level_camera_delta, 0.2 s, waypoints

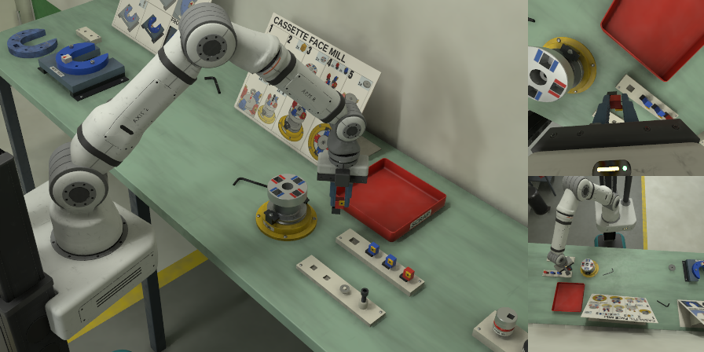R 184 1134 1292, 1 100 -1, 99 -1 -11, 20. Camera 1255, 0 64 77, 100 -1 0

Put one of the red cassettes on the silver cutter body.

R480480510500465500480
